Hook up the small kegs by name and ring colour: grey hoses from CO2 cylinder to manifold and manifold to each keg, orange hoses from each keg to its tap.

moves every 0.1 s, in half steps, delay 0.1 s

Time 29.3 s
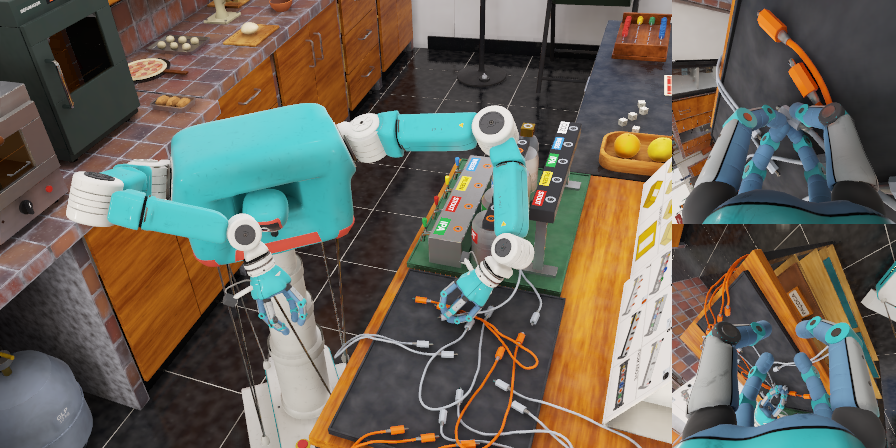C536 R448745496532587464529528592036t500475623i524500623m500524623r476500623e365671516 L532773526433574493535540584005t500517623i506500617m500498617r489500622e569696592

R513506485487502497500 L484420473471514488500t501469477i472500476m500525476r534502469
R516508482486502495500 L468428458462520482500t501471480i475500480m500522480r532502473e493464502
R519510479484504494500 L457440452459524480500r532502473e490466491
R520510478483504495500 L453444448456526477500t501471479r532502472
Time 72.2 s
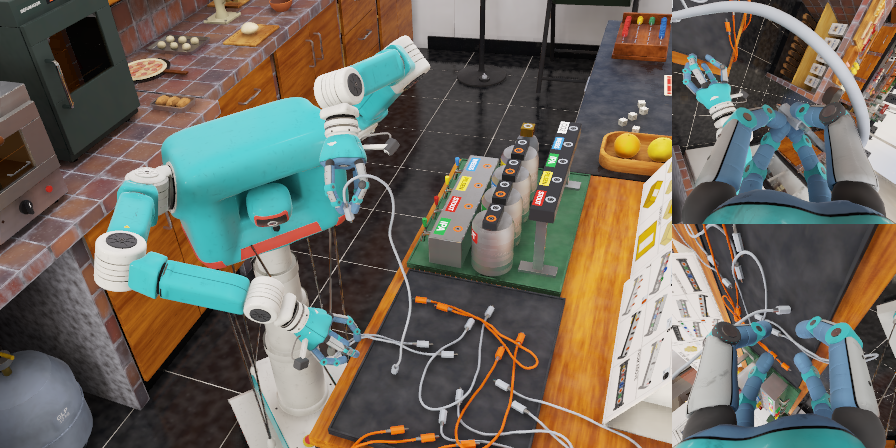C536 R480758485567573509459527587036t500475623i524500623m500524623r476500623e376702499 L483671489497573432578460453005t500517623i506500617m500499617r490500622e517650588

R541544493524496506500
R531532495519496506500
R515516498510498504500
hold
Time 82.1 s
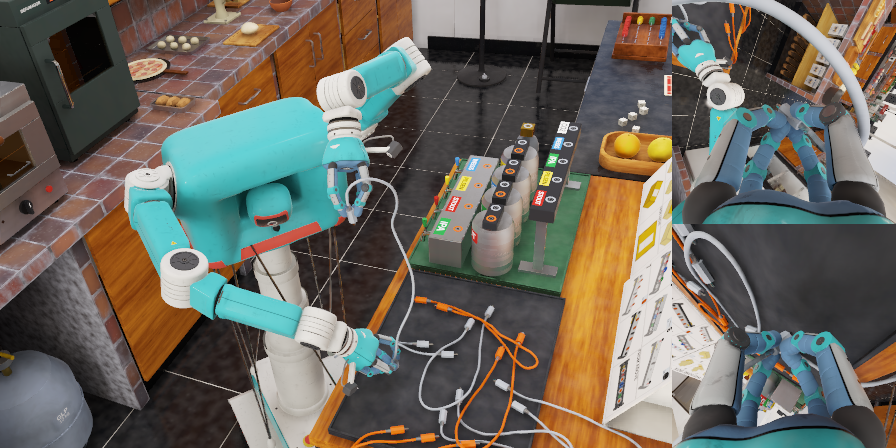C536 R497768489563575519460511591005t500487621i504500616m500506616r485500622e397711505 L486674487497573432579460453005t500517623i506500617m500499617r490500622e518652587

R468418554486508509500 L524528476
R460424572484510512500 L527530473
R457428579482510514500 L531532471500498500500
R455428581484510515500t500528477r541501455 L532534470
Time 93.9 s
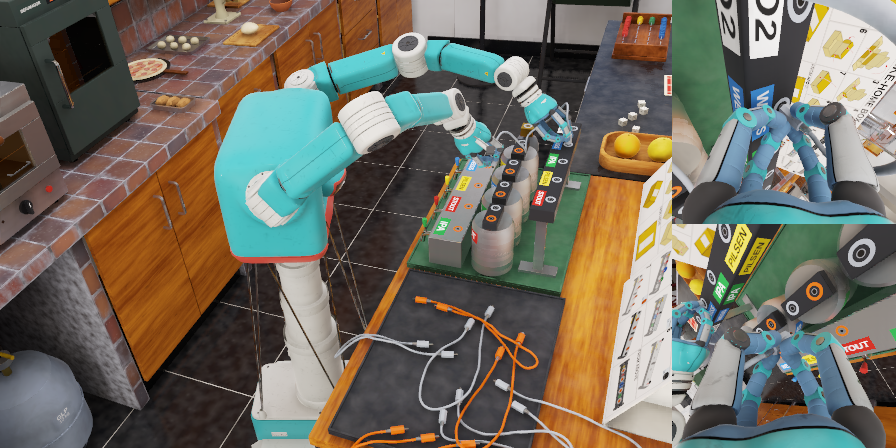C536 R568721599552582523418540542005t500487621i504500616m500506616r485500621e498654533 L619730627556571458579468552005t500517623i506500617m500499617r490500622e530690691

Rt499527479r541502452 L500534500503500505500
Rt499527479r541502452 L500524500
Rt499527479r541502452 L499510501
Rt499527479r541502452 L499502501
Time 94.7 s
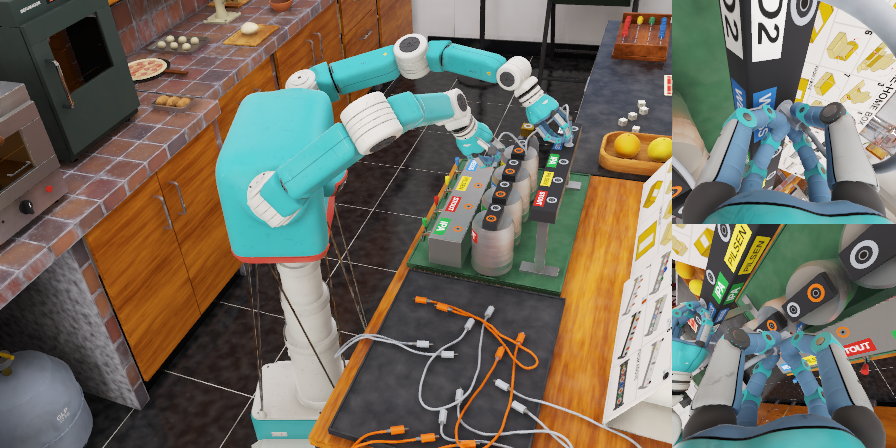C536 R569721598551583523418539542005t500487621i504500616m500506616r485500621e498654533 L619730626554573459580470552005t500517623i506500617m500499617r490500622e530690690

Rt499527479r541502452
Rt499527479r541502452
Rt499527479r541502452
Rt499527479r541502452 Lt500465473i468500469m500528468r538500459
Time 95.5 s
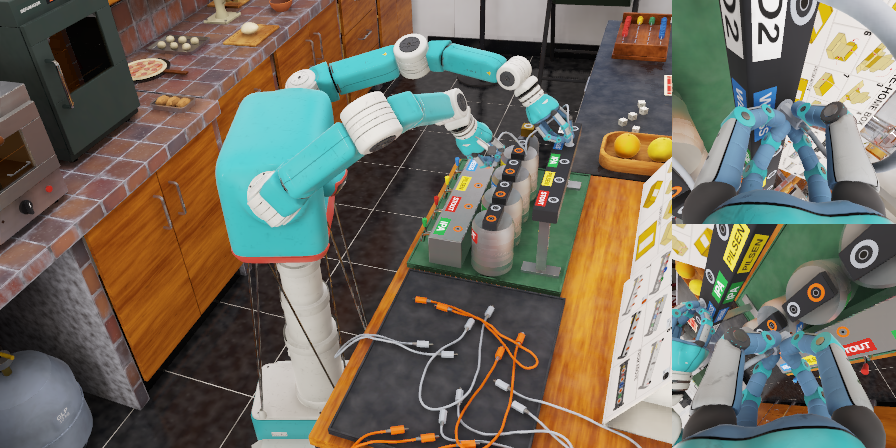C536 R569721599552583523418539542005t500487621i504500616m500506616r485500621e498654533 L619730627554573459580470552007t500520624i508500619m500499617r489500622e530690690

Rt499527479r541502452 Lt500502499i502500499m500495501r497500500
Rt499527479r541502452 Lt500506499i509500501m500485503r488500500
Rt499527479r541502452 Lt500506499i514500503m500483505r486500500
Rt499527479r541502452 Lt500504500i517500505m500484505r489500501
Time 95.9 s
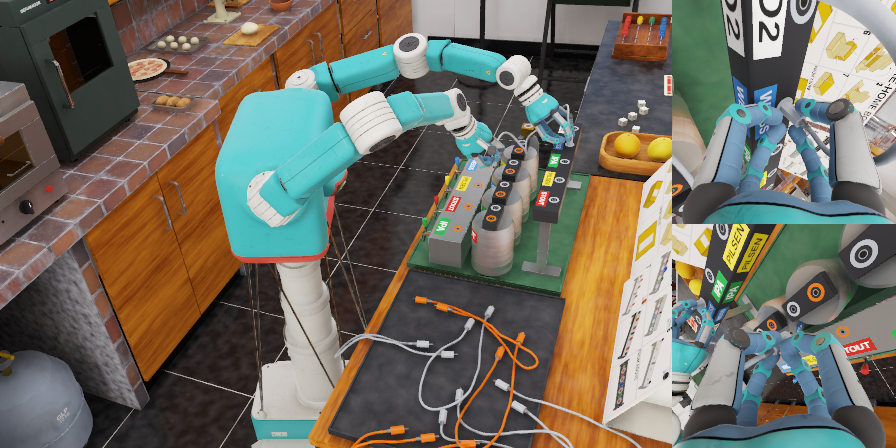C536 R568721599552583523418539542005t500487621i504500616m500506616r485500621e498654533 L619729627555573459580470552025t500526623i514500619m500487619r480500622e530689690

Rt499527479r541502452 Lt500499500i518500505m500489504r495500501
Rt499527479r541502452 Li517500504m500493502r499500500
Rt499527479r541502452 L499504501i517500504r501500500
Rt499527480r541502452 L499504501i516500503
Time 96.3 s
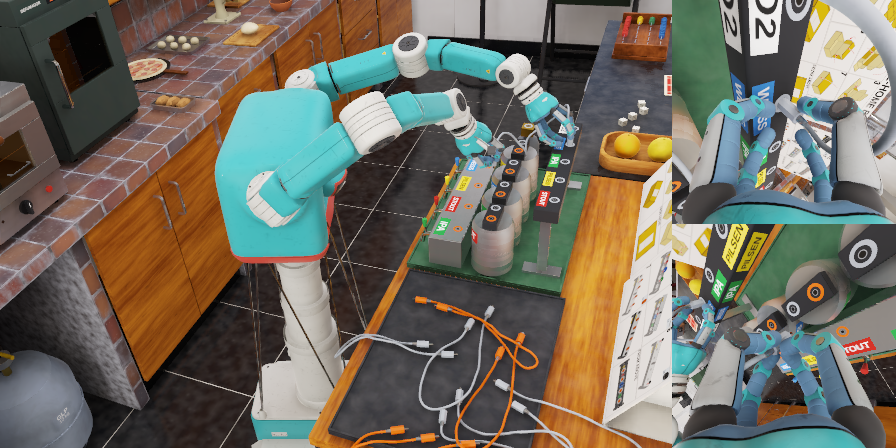C536 R568721598552583523418539542005t500487621i504500616m500506616r485500621e498654533 L619728626555573459580469552035t500526623i521500621m500477623r475500623e530689690

Rt499527480r541502452 L499504501i516500503
Rt499527479r541502452 L497502503i516500504
Rt499527479r541502452 L488492511
Rt499527479r541502452 L476478521i515500504
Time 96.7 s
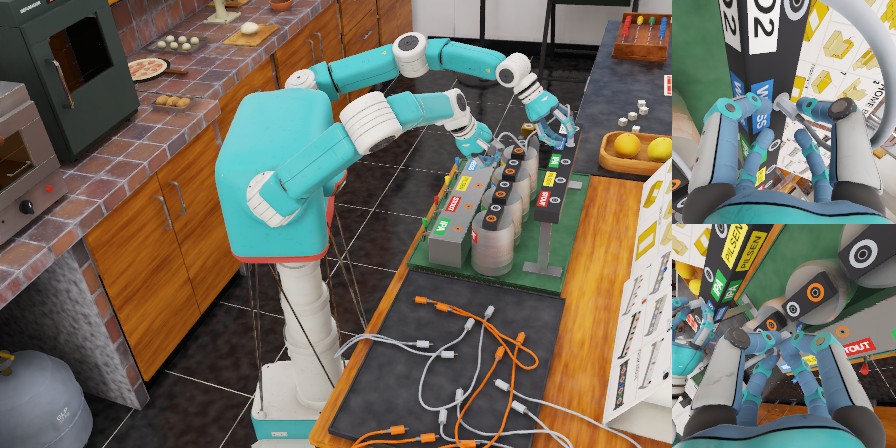C536 R568721598551583523418539542005t500487621i504500616m500506616r485500621e498654533 L618727627555573459580469552036t500525623i527500623m500476623r475500623e530688691

Rt499527479r541502452 L461458529
Rt499527479r541502452 L450434536i502500500
Rt499527479r541502452 L442420542i491500498
Rt499527479r541502451 L436416545i488500498
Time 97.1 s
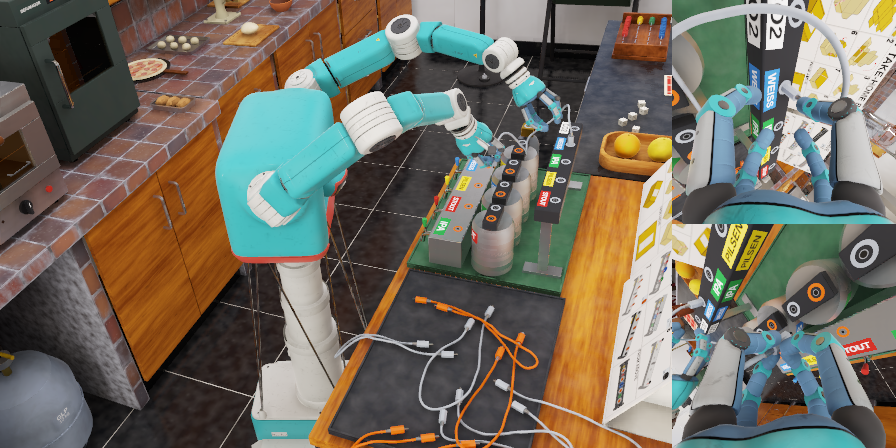C536 R568721599552583523418539542005t500487621i504500616m500506616r485500621e498654533 L608715635554573459580470552036t500525623i535500625m500476623r475500623e524677705

Rt499527479r541502451 L427432531501504499500i490500498
Rt499527479r541502452 L414458509501508499500e456452552
Rt499527479r541502452 L407492484501510499500
Rt499527479r541502452 L406520465503512497500
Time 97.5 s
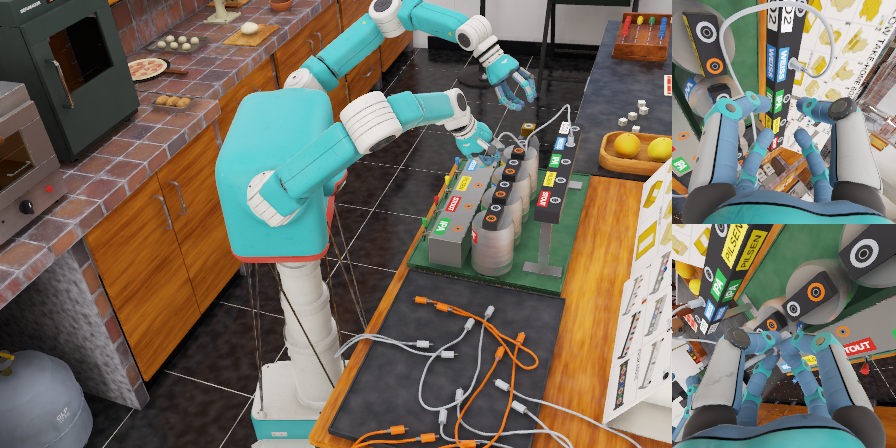C536 R568721599552583523418539542005t500487621i504500616m500506616r485500621e498654533 L591706638553573457582468548036t500525623i526500623m500476623r475500623e515666716

Rt499527479r541502452 L407536455504514498500
Rt499527479r541502452 L408540450504516498500
R509488514500502500500t499527479r541502452 L408542453503516497500
R524474530497506500500t499527479r541502452 L406540452503516497500e494484486
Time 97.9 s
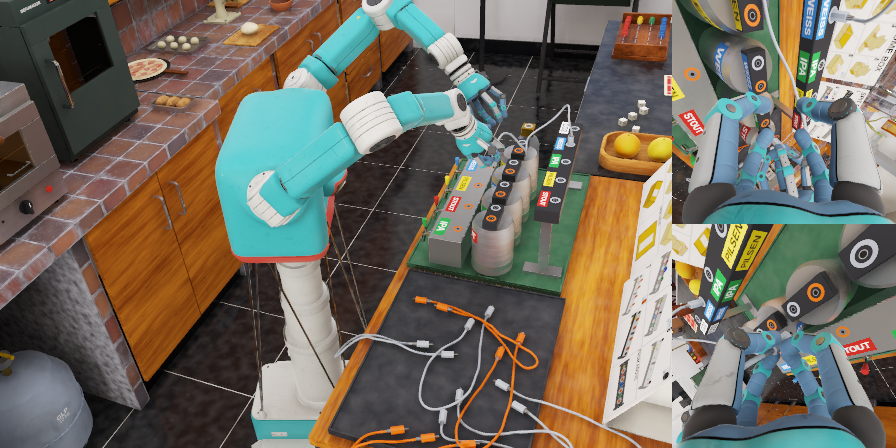C536 R569720600552583523418539542005t500487621i504500616m500506616r485500621e499654534 L570716627550573453586465538036t500525623i525500623m500476623r475500623e512663717

R540476554497512500500t499527479r541502452e520504571 L408540453501514499500e497484479
R550486576499516499500t499527479r541502452 L408540453501514499500e503488473
R548496593501518499500t499527479r541502452 L408540453501514496500e509494468
R540504600501518499500t499527479r541502452 L409538452501514496500e515502462
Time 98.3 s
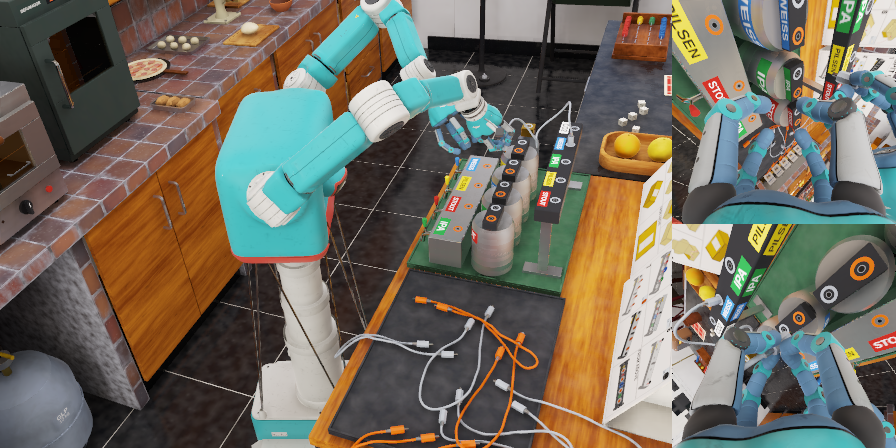C536 R578717612553583517423540549005t500487621i504500616m500506616r485500621e503656548 L553724619547573450588463529036t500525623i525500623m500476623r475500623e512661713

R529524582501514499500t499527479r541502452 L412536454501514499500e517506459
R519552554501508499500t499527479r541502452 L417534458501514499500e520510456
R513558528501504499500t499527479r541502452 L433528464500510497500e517510459
R508548509t499527479r541502452 L450522472500508497500
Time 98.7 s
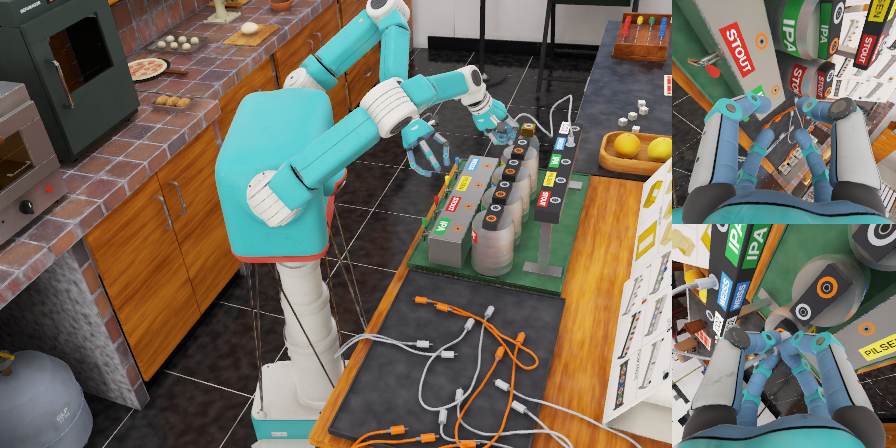C536 R585725628554583512427539556005t500487621i504500616m500506616r485500621e508665568 L534733609543573446590461519036t500525623i525500623m500476623r475500623e516661704

R503526503t499527479r541502452 L471510485
R500508500t499527479r541502452 L486500495
Rt499527479r541502452
Rt499527479r541502452
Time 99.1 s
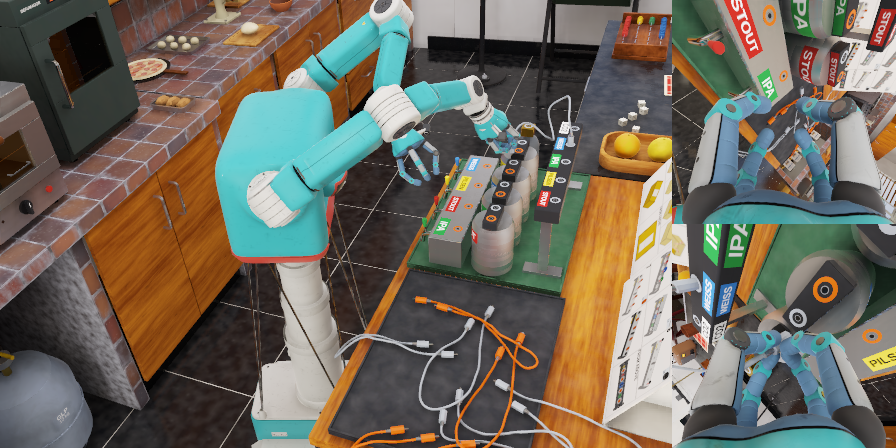C536 R586731628555583513428539557005t500487621i504500616m500506616r485500621e510669570 L529735606542572445590460517036t500525623i525500623m500476623r475500623e518663699

Rt499527479r541502452 L500498500
Rt499527479r541502452
Rt499527479r541502452
R497496497t499527479r541502452
Rt499527479r541502452
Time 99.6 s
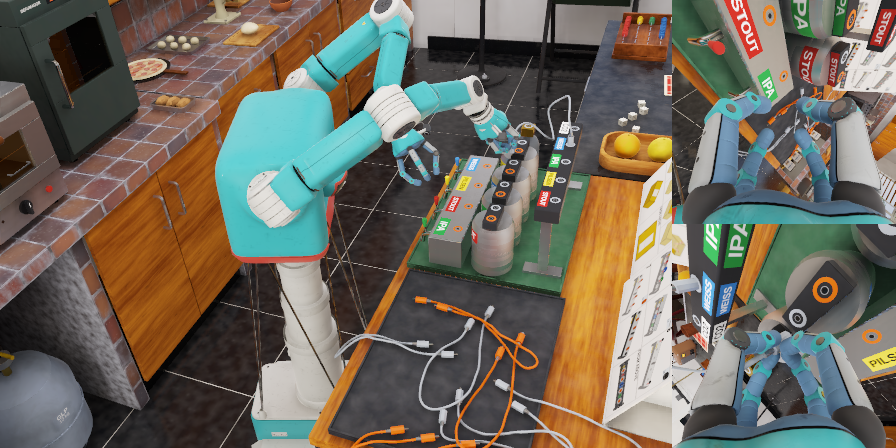C536 R586731628555583513428539557005t500487621i504500616m500506616r485500621e510669570 L529735606542572445590460517036t500525623i525500623m500476623r475500623e518663699

Rt499527479r541502452
Rt499527479r541502452
Rt499527479r541502452
R500498497t499527479r541502452
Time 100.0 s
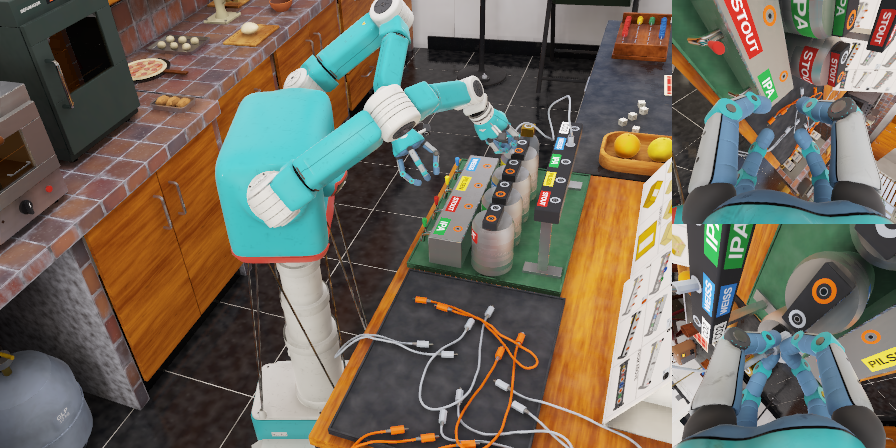C536 R586731628555583513428539557005t500487621i504500616m500506616r485500621e510669569 L529735606542572445590460517036t500525623i525500623m500476623r475500623e518663699

R504502490499500501500t499527479r541502452
R503508484t499527479r541502452
R502510489t499527479r541502452
R500510494t499527480r541502452
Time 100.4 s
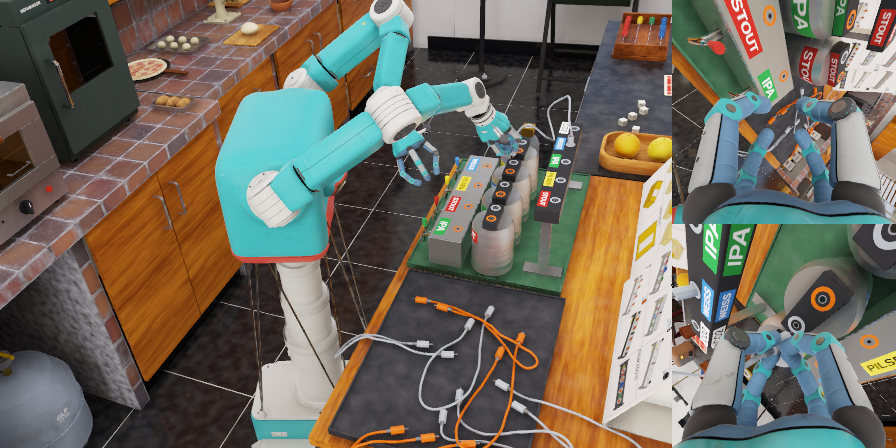C536 R587733626554583512427539556005t500487621i504500616m500506616r485500621e510670568 L529735606542572445590460517036t500525623i525500623m500476623r475500623e518663699

R499510499t499527480r541502452
R497510500t499527479r541502452
R497510500t499527479r541502452
R497510500t499527479r541502452
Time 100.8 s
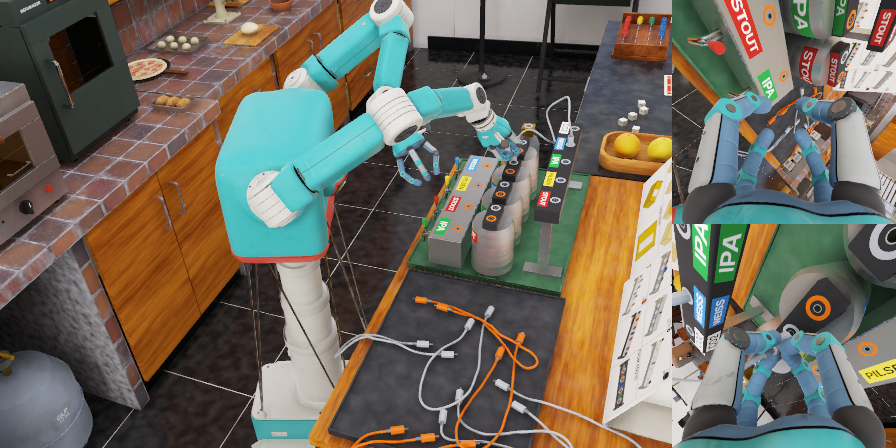C536 R587735625554583512427539556005t500487621i504500616m500506616r485500621e511670568 L529735606542572445590460517036t500525623i525500623m500476623r475500623e518663699

R497512500t499527479r541502452
R497514500499500501500t499527479r541502452
R497514500t499527479r541502452
Rt499527479m500470469r541502452
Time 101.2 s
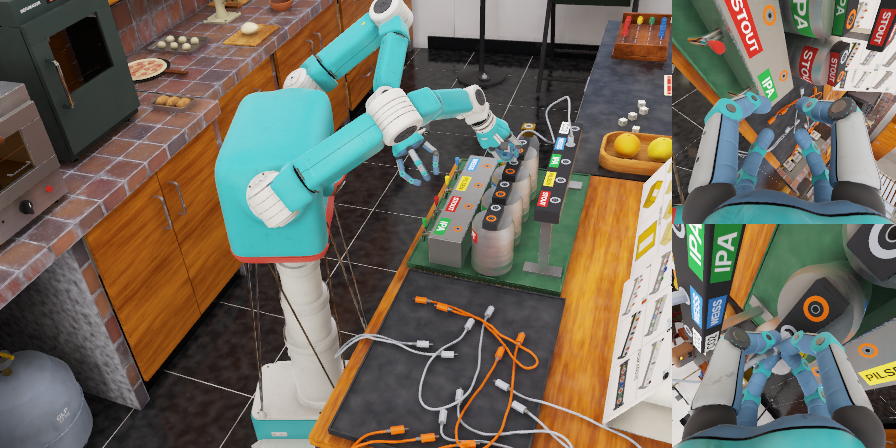C536 R587736625555583512428540557005t500487621i504500616m500506616r485500621e511671568 L529735606542572445590460517036t500525623i525500623m500476623r475500623e518663699

Rt499527479r541502452
Rt499527479r541502452
R499514499t499527479r541502452
R499518499t499527479r541502452
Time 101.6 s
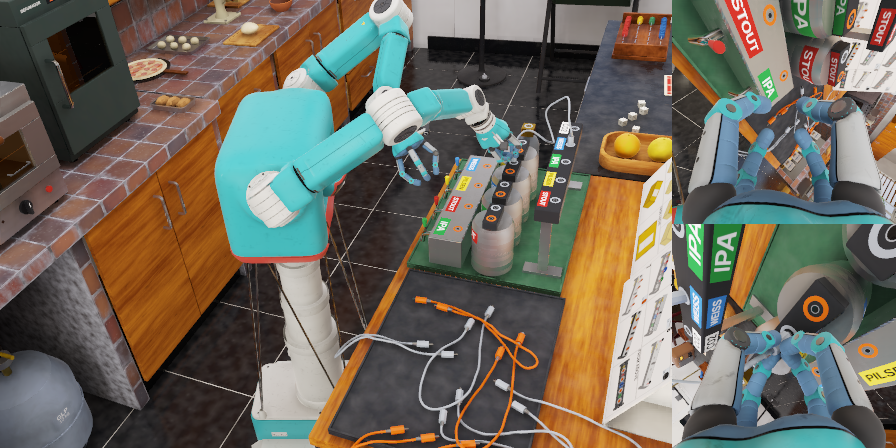C536 R587736625555583512428540557005t500487621i504500616m500506616r485500621e511671568 L529735606542572445590460517036t500525623i525500623m500476623r475500623e518663699

R499524499t499527479r541502452
R499530499t499527479r541502452
R499534499t499527479r541502452
R500534500t500529474r541500458
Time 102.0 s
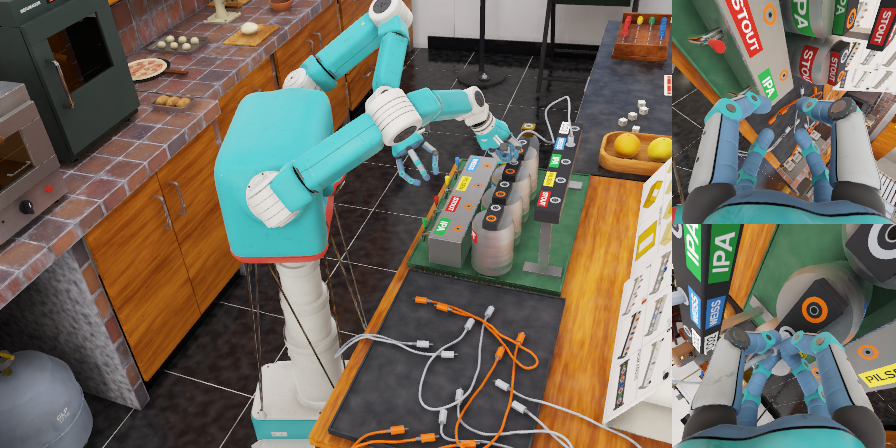C536 R586737625555582512428540557005t500487621i504500616m500505616r485500621e511671568 L529735606542572445590460517036t500525623i525500623m500476623r475500623e518663699

R499530499497500503500
hold
R500526500
R500512500
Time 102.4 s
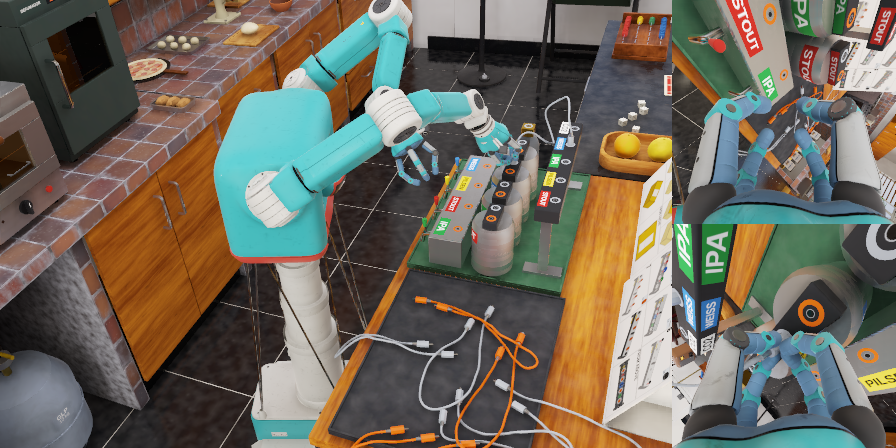C536 R587738625556582512428541557005t500487620i504500615m500505616r485500621e511671569 L528735606542572445590460517036t500525623i525500623m500476623r475500623e518663699

R500500500
R500492500
R499486501
hold
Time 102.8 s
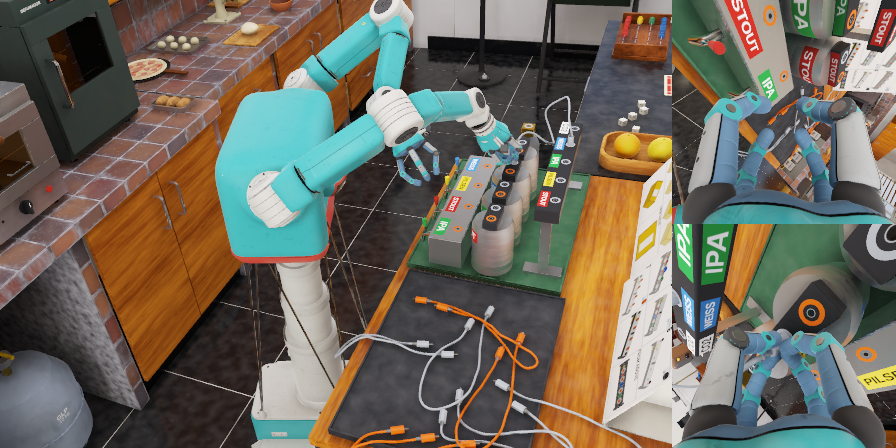C536 R587738625554583512427539556005t500487620i504500616m500505616r485500621e511671568 L529735606542572445590460517036t500525623i525500623m500476623r475500623e518663699

hold
hold
Rt500520486i479500482m500478482r532500476
R497488500t500505497i494500496m500494496r509500496
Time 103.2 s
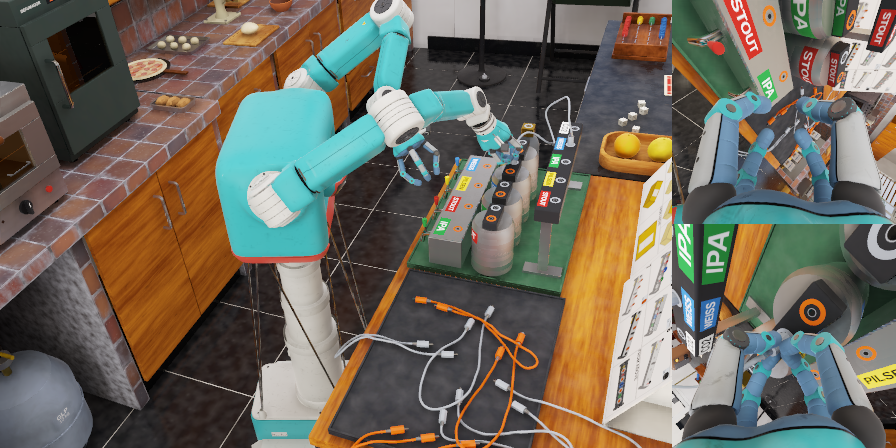C536 R587738625554584511427539556005t500487620i504500616m500505616r485500621e511672569 L529735606542572445590460517036t500525623i525500623m500476623r475500623e518663699

Rt500499500i501500500m500501500r499500500
Rt500498500i502500500m500502500r498500500
R499490499t500497500i503500500m500502500r498500499
Rt500495500i506500501m500505501r497500499
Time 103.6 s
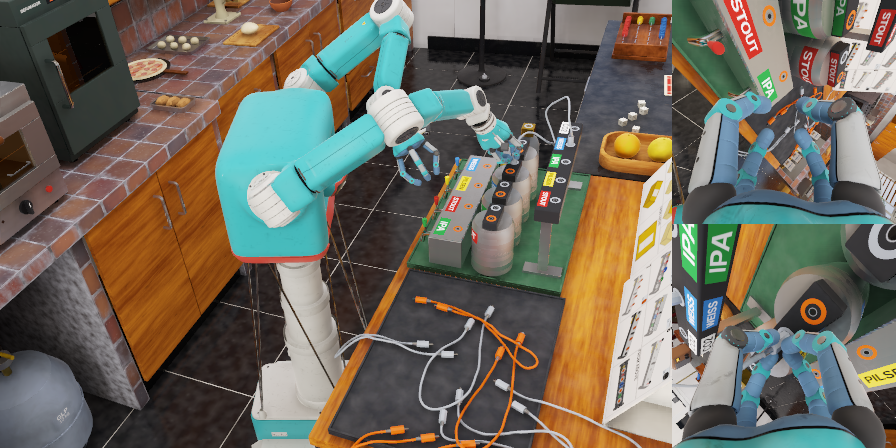C536 R587736625554583512427540556011t500484621i507500617m500509617r481500623e511671568 L529735606542572445590460517036t500525623i525500623m500476623r475500623e518663699

R497500500t500492501i511500504m500510503r495500500
Rt500494502i513500505m500512504r494500501
Ri512500505m500511504r496500501
Rt500498501i508500503r498500501
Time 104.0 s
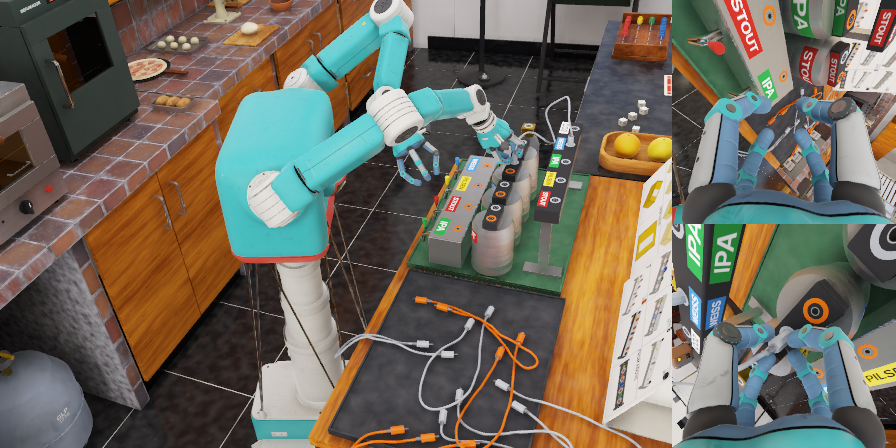C536 R587736625554583511427540556028t500477622i517500621m500518620r477500622e511671569 L529735606542572445590460517036t500525623i525500623m500476623r475500623e518663699

Ri505500502m500504502
R497498500i503500501m500503501
R497494500
hold
